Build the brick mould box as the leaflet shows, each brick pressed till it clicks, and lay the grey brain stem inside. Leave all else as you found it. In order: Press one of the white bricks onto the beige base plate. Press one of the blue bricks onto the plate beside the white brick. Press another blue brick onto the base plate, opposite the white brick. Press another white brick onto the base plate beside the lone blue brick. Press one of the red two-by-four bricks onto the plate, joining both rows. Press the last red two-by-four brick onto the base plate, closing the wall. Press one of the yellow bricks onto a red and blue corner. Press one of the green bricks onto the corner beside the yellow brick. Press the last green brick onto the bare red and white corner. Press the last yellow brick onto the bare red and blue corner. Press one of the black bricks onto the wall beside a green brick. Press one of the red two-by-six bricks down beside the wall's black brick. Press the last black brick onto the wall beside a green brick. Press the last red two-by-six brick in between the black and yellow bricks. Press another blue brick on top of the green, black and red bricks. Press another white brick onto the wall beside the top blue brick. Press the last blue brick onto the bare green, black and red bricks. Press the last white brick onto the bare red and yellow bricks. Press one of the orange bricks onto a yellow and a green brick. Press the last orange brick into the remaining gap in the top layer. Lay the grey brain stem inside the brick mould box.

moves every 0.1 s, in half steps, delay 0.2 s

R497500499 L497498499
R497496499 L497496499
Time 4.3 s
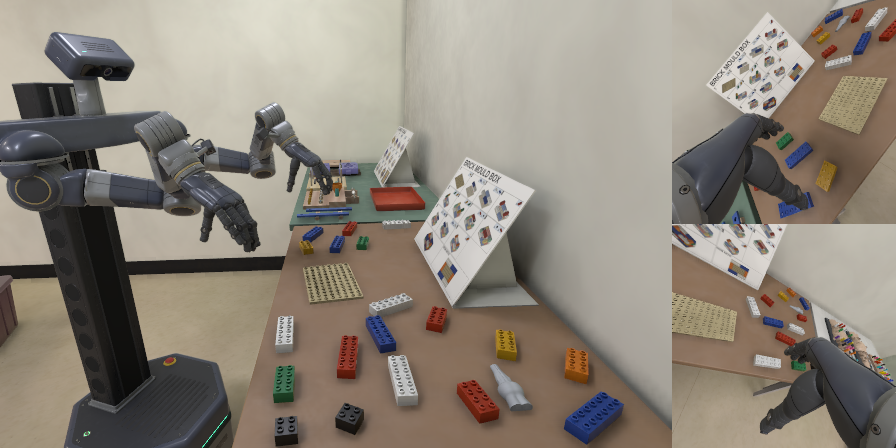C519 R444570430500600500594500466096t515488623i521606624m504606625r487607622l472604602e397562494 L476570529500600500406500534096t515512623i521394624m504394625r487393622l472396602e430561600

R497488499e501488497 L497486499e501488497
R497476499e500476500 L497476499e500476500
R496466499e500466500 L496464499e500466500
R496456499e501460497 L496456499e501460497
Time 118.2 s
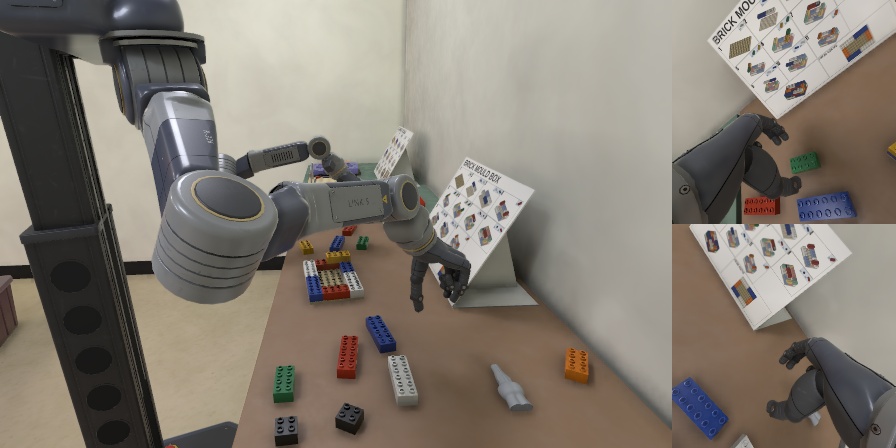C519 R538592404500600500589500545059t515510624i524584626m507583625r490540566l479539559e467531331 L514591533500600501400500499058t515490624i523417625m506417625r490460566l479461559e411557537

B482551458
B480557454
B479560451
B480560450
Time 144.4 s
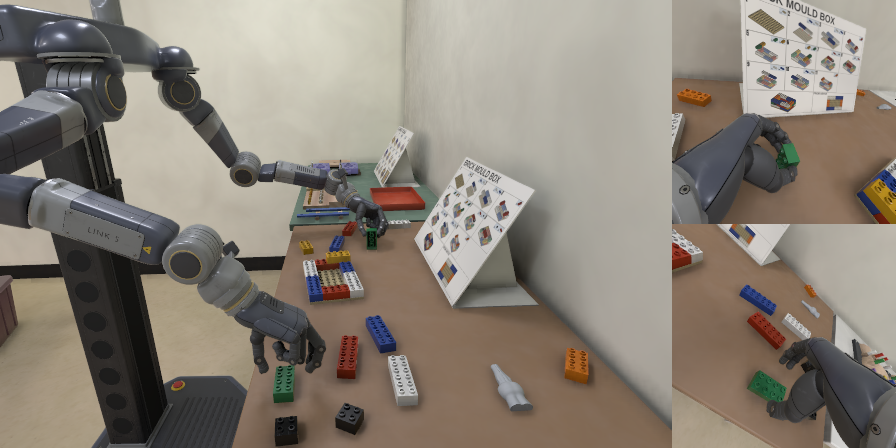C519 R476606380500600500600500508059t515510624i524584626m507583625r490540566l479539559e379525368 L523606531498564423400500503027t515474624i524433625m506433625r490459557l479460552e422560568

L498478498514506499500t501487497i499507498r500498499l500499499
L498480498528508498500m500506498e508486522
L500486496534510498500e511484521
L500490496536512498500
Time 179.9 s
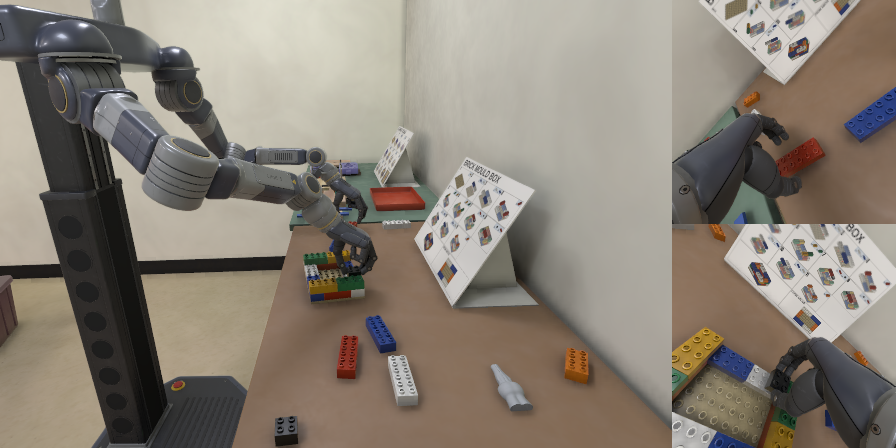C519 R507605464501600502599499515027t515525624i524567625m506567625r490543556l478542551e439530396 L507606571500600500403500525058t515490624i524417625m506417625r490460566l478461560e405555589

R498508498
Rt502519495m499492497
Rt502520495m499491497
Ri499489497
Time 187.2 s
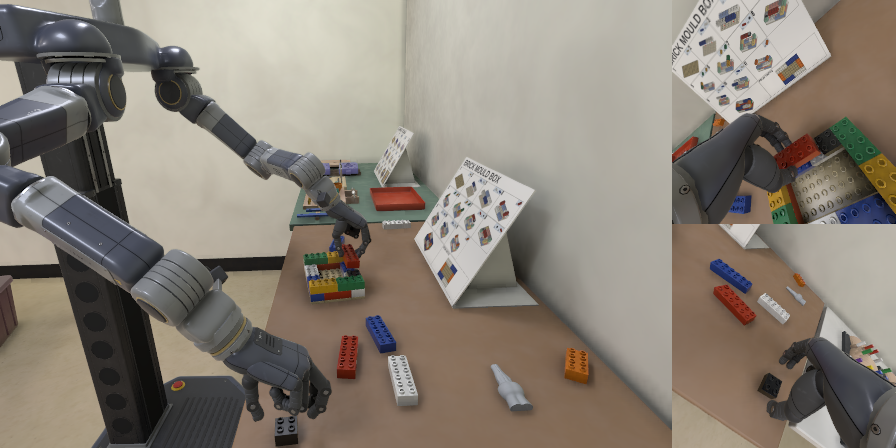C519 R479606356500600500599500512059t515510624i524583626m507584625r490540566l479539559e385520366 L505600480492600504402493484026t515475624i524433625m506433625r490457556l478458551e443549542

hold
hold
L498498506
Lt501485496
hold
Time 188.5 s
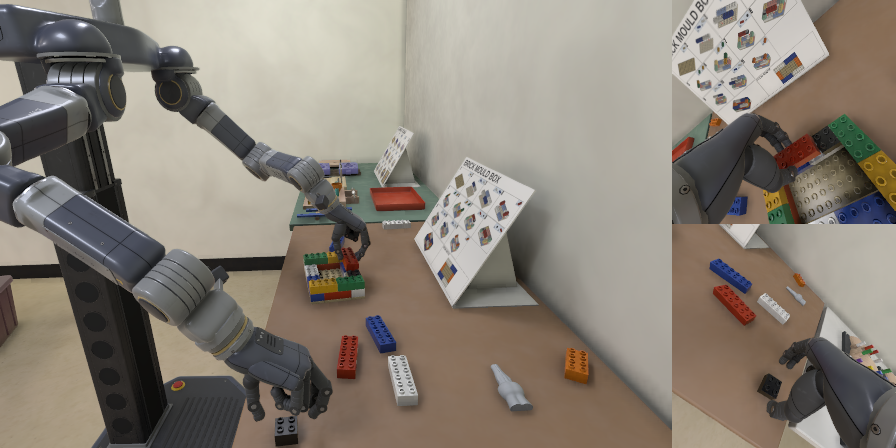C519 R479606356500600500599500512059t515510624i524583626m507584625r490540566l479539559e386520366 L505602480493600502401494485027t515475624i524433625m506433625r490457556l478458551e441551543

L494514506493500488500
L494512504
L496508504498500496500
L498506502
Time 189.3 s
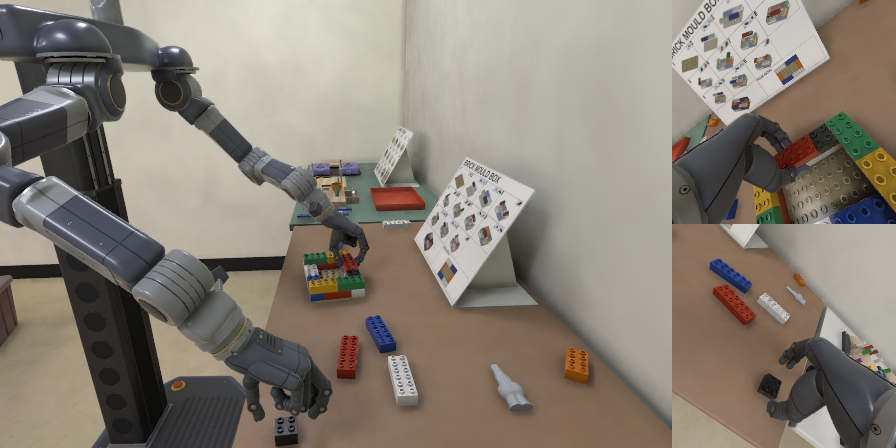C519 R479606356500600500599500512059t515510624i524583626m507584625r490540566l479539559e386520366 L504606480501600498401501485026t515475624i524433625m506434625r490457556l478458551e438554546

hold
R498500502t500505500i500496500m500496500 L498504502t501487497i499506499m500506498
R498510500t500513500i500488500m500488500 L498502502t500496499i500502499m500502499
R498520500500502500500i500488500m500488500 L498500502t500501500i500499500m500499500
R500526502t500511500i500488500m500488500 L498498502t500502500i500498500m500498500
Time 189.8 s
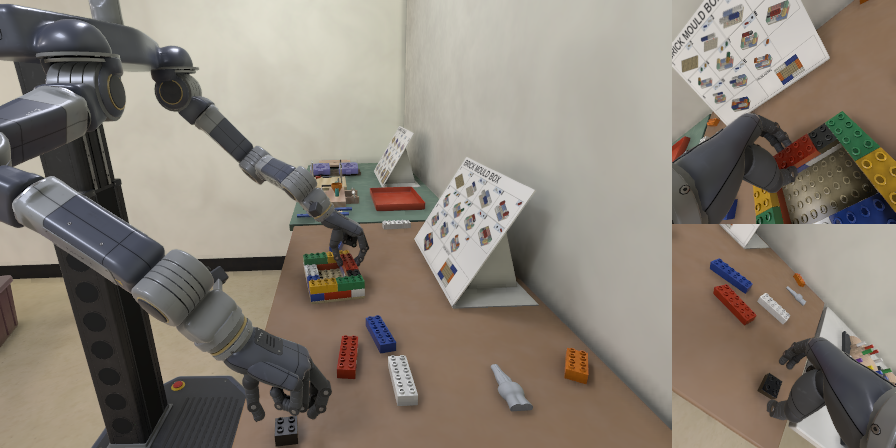C519 R479608356500600500599500512044t515517624i524576626m507576625r490540566l479539559e386521366 L504606480501600498401501485028t515476624i524433625m506433625r490457556l478458551e438553546

R500526502t500509500i500494500m500495500 L498496502t500503500i500497500m500497500
R498520502t500502500i500495500m500495500 L498488502t500504500i500496500m500496500
R496512500t500498500i500499500m500499500 L498478502i500495500m500495500r500502504l500501504
R498506502t501509497i499493498m500495498r500500499l500500499 L498472502t500502500r500501503l500501503
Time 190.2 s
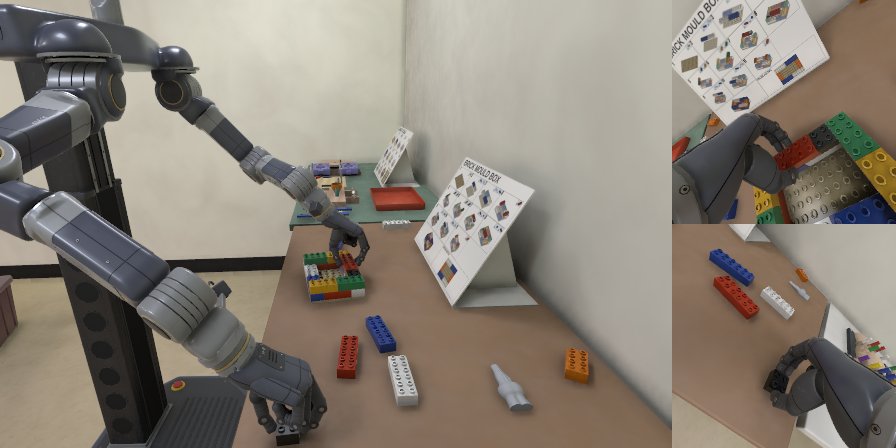C519 R479613356500600500599500511030t515524625i524568626m507568625r490540566l479539559e387525368 L504604480501600499401500485035t515480624i524429625m506429625r490457556l478458551e438553546

Rt502521494i498489497m499491497r500500497l500500498 L502472502r500502507l501502506
Rt503527492i498487496m499489496l500500497 L520480505r500500504l500500503
Rt503525492r500500497 L539492507502498502500r500500504l500500503
Ri499487496m500489496r500500497l501501498 L533502508r500500502l500500502
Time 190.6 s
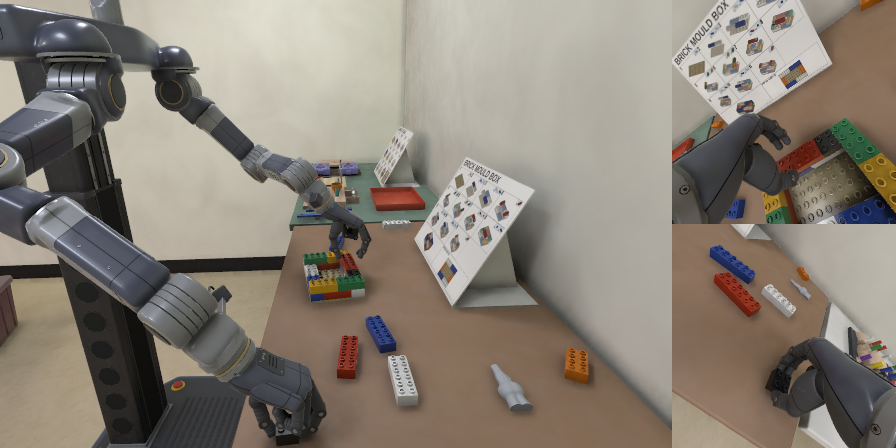C519 R479614356500600500599500511026t515526624i523567625m506567625r490540563l479539557e387526368 L508600481501600499401500485039t515481624i524426625m506427625r490459562l478460556e440552546

Rt503523493l501501498 L516510505t500499500r500500502
Rt502522494i499488497m500490497r500500497l501501498 L504518504
Rt502520494l500500498 L498522502r500500502l501500501
Rt502519495i498490497m499491497r499500497l500500498 L496524500r500501501
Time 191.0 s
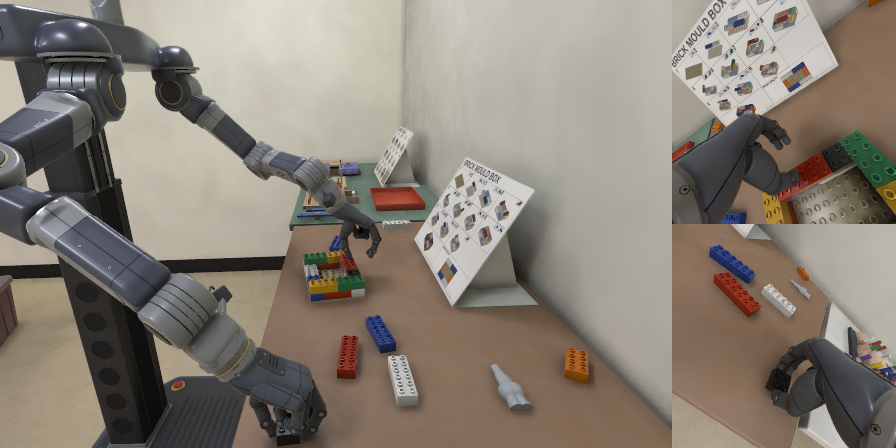C519 R479614356500600500599500511026t515526624i524566625m507567625r491540561l479540555e387526368 L512602481500600500401500484039t515480624i524426625m506427625r490459564l478460558e442550544

Rt502517495m499492497l500500498 L496528502r500501501
Rt502515496i499491497m499493497r500501498 L496538504502498500500l500501501
Rt502514497i499492498m500493498l500501499 L496544504t502501501
Rt502515496r500501499l500501499 L496548506
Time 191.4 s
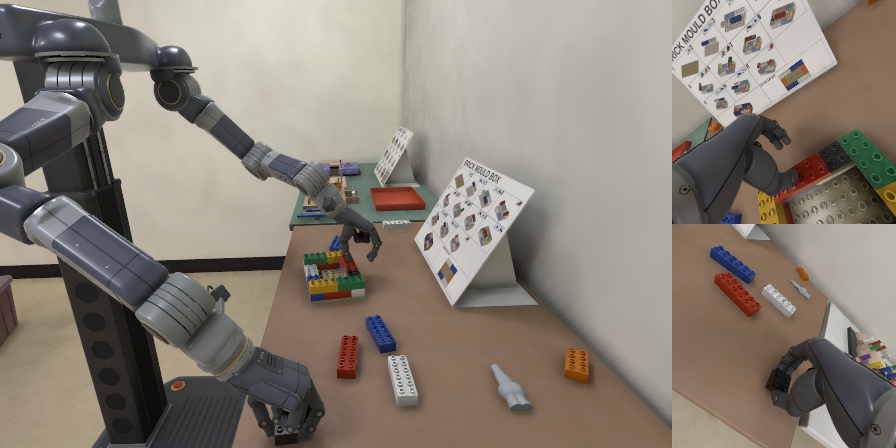C519 R478613356500600500599500511027t515525624i524566625m506567625r490541558l479540552e387526368 L512604481500600499401500484039t512481623i524426625m506427625r490460566l479461559e441550543

Rt502517496i499491498m500493498r499501499 L495554508t505499501
Rl500501499 Lt505499502
L493552509t506498502
Rt501516496r500501499 L493538509t507498502
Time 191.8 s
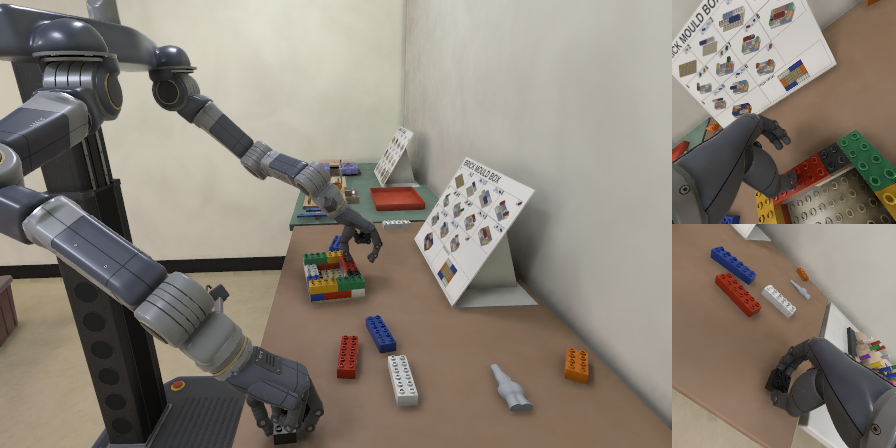C519 R478613357500600500599500511027t515525624i524566625m506567625r490542557l478542551e388526368 L512604480499600498401499484040t512482623i524426625m506427625r490460566l478461560e442550542

L493524509t508498502e496506506
L494504506
Rt501515497i499492498m500494498r500501500 L496488504t507499502
L496484502
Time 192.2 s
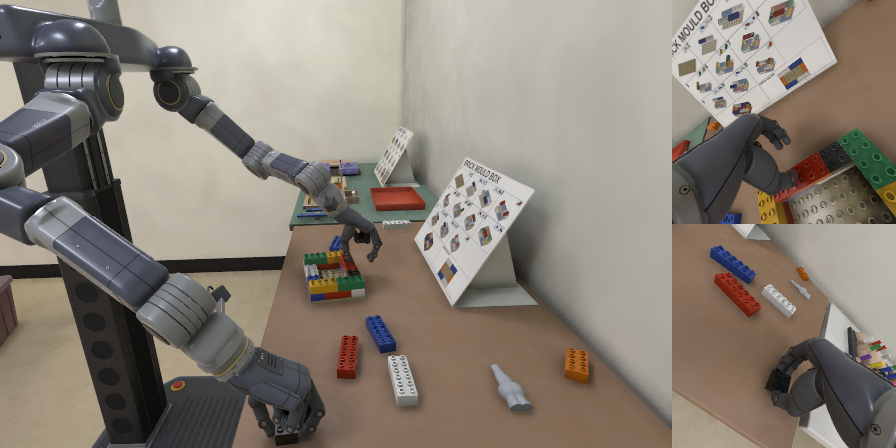C519 R479614356500600500599500511027t515525624i524566625m506567625r490542556l478542551e387526368 L511604481498600500401498484038t517480625i524426625m506427625r490460566l478461560e442550543

Lt502499500
Lt496500499
Rt502513497i499493498
R498498502t502512497i499494498m499495498 L498498504t496503499i500498500m500498500
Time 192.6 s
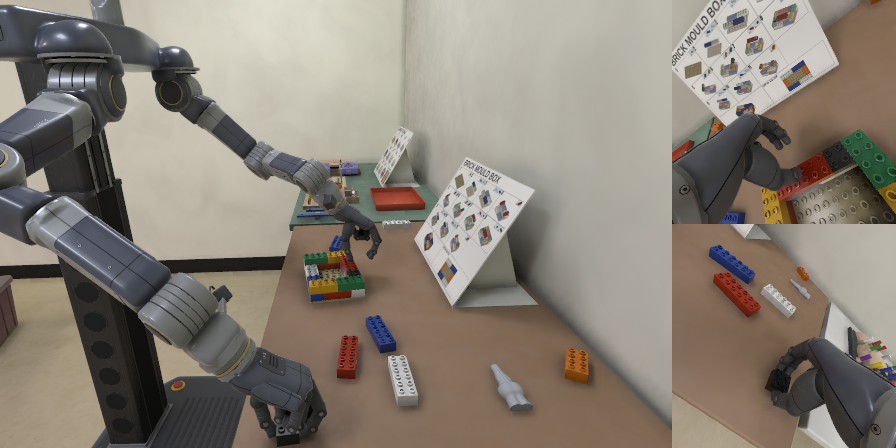C519 R479614356500600500599500511027t514525624i524566625m507567625r490543556l478542551e387526368 L511602481500600500401500483037t518479625i524426625m506427625r490460566l478461560e442550544

R498490502 L497490510500502500500t498511499i500490500m500490500
R498480504 L492480523500504500500
R497462508t501514496i499493498e497466488 L482478555500510500500
R497448518t501516496i499492498m500493498 L474480588500516500500
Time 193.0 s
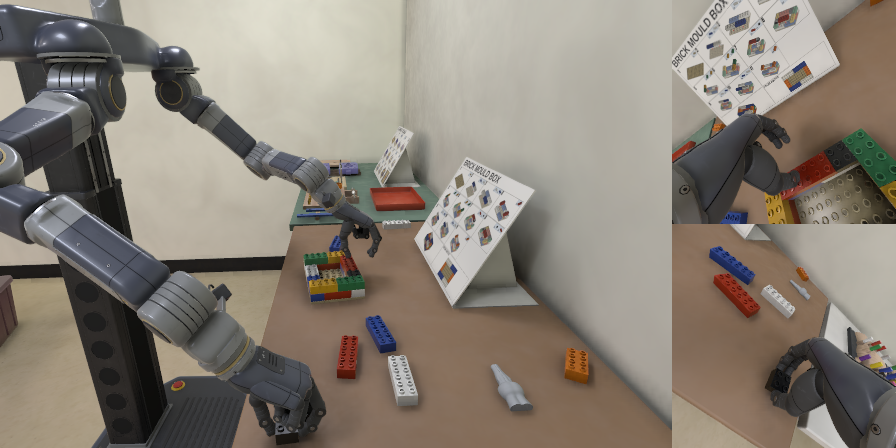C519 R479611357500600500599500511027t515525624i524566625m506567625r490543556l478542551e386525368 L510599485500600500401500486056t515488624i524418625m506418625r490460566l478461560e441550547

R499444538t501517496i498491498 L469482604500520500500e444528592
R500450558t502518495m500492497 L467484609500520500500e436524587
R499462574 L467486609500520502500e429522577
R498474586500498500500 L469488604500520502500e428518567
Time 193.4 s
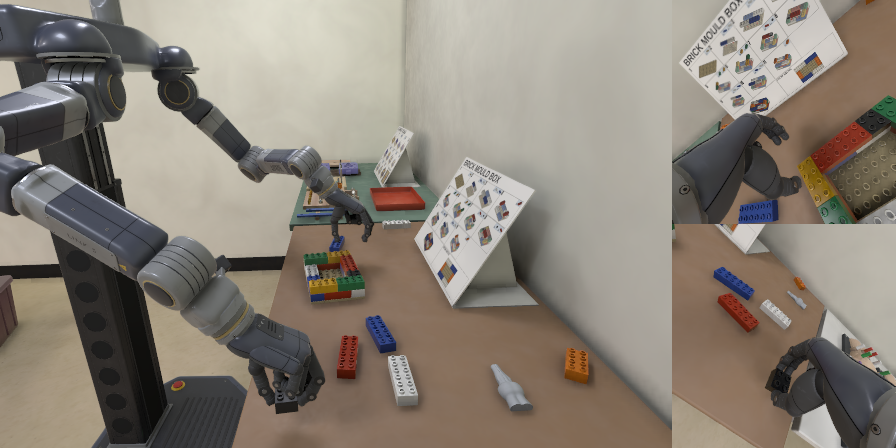C519 R479601364500600500599500511027t515525624i523567625m507567625r490543556l478542551e385512364 L505596504501600500400501498058t515490624i524417625m506417625r490460566l478461560e429557565

R500486582t502516496 L474488588500516500500e437510552
R499492572 L479490574500514500500
R499496568e542460505 L480492566500512502500
R497498576502498500500e506518500 L484492557500510502500
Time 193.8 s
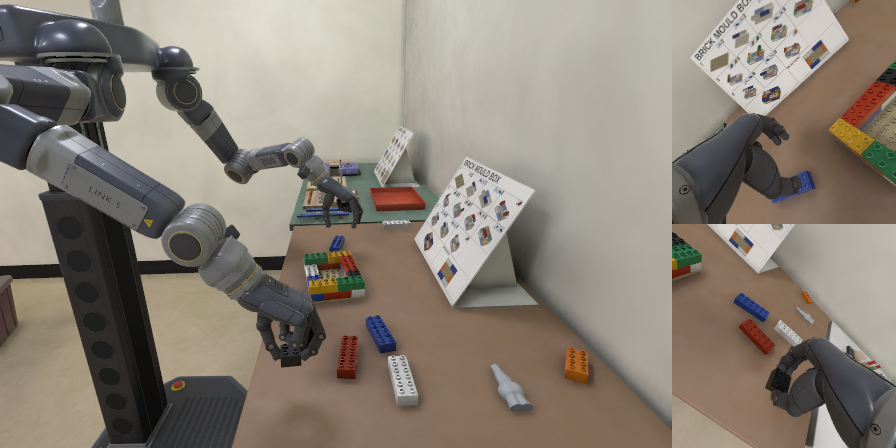C519 R479597381500600499599500512027t515525624i523567625m507567625r490543556l478542551e395497364 L499593523501600500401501512058t515490624i524417625m506417625r490460566l478461560e415560577

R498500584e476570498 L485494545500508500500
R498498588e476584502 L488494535500506500500
R501498596e493584509 L491496519
R501498606e511580515
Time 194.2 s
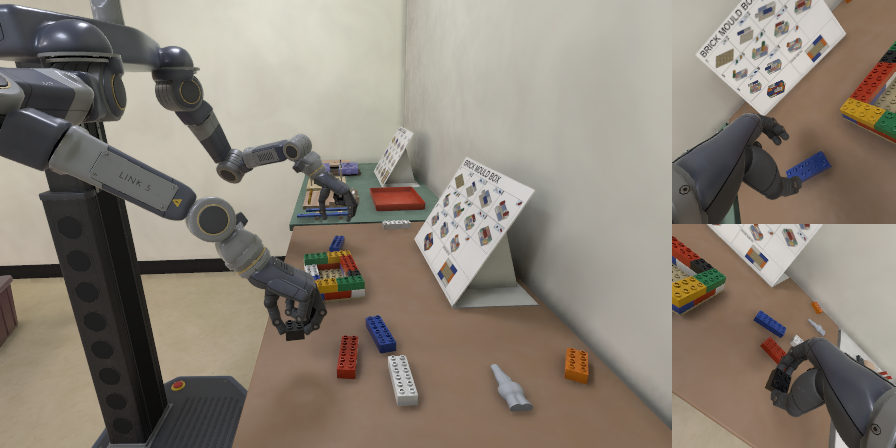C519 R479597401500600500599500513027t515525624i523567625m507567625r490543556l478542551e392507364 L496591534500600500402500518058t515490624i524417625m506417625r490460566l478461560e408560582

R502498610t501516496m499493498e523576520
R500498610500498498500e534568526 L500500502
R498498612
R498498612
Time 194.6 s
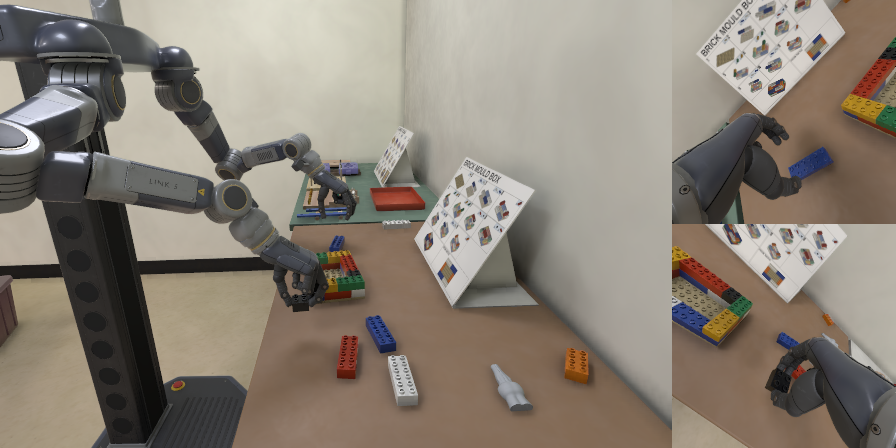C519 R479597425500600500599500514027t515525624i523567625m506567625r490543556l478542551e396523368 L496592534500600500402500518058t515490624i524417625m506417625r490460566l478461560e407560582

R500500612e563558546
R500500612500498500500
R498500612
R498500610e571544567
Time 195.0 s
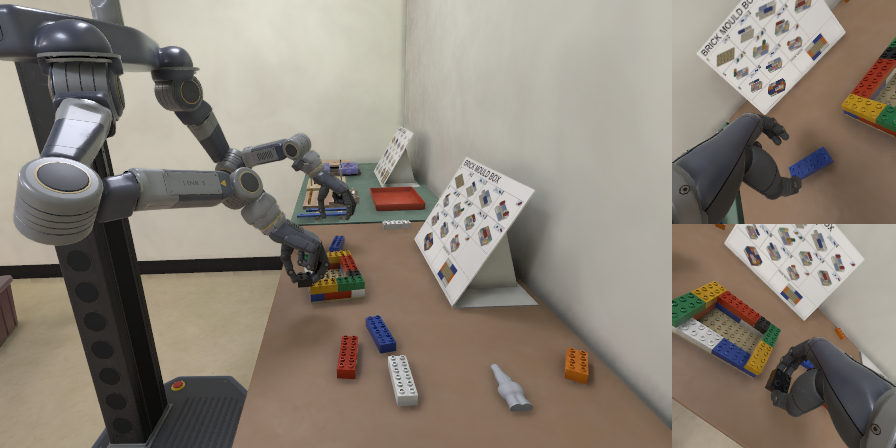C519 R480597450500600500599500514027t515525624i523567625m506567625r490543556l478542551e409536378 L496592534500600500402500518058t515490624i524417625m506417625r490460566l478461560e407559582

R500500610e571536573
R499500608500498500500t501515497i500491498e566532578
R499504600e555526576
R498510582500498498500e543520567
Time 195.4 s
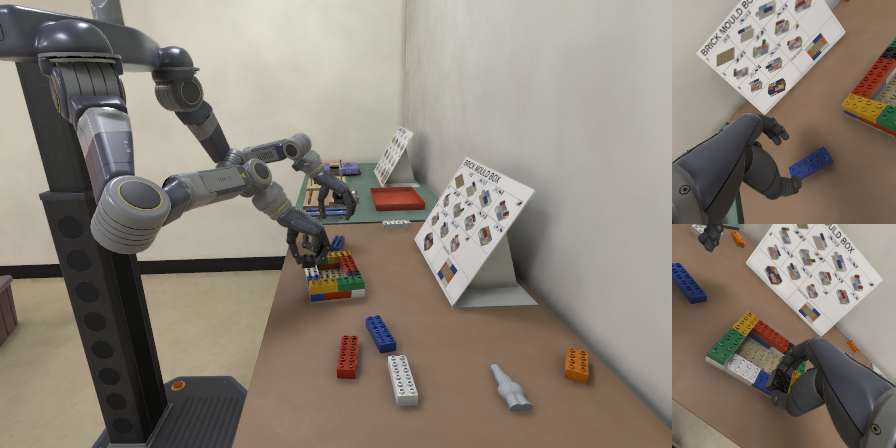C519 R480597471500600500599500515027t514525624i523567625m506567625r490543556l478542551e424545393 L496592534500600500402500518058t515490624i524417625m506417625r490460566l478461560e407560582

R497514550t501514496i499493498m500494498e523512543
R497516518t501513497
R498508502t501512497i499494498m500495498
R498502498
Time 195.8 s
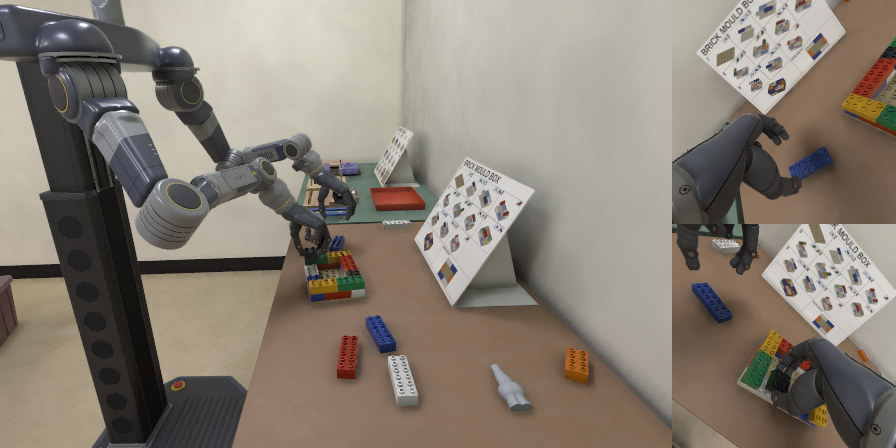C519 R480600483500600500599500516027t514525624i524566625m506567625r490543556l478542551e429548403 L496592535500600500402500518058t515490624i524417625m506417625r490460566l478461560e407559582

hold
Rt501514497m500494498
Rt501515496i499493498
Rt501516496i499492498
R498500498 L498500498
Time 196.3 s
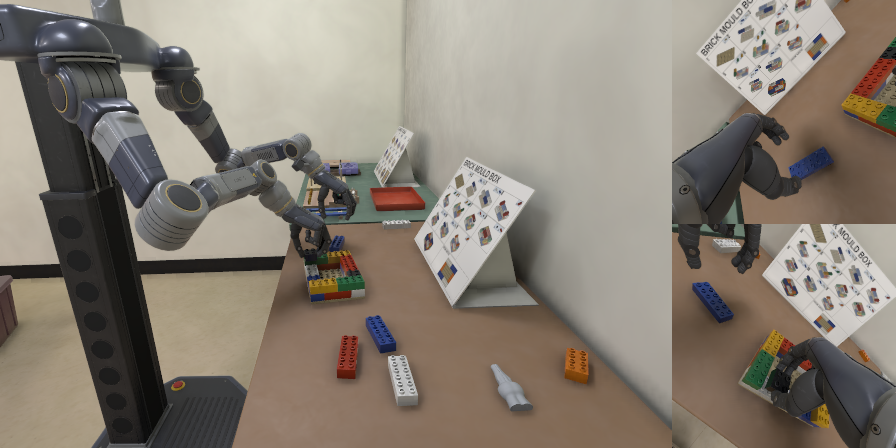C519 R480600483500600500599500516027t514525624i524566625m506567625r490543556l478542551e429548403 L496592534500600500402500518058t515490624i524417625m506417625r490460566l478461560e407560582

Rm500493498
hold
L498498498
hold
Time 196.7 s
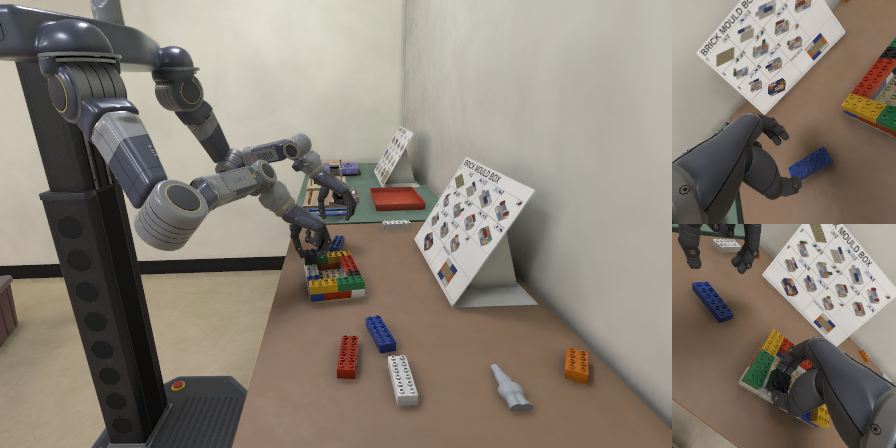C519 R480601483500600500599500516027t514525624i524566625m507567625r490543556l478542551e429548403 L496592534500600500402500518058t515490624i524417625m506417625r490460566l478461560e407560582

Rt502515496
R498504498500504500500
R498514498498508502500
R498520500498508502500
R498520502
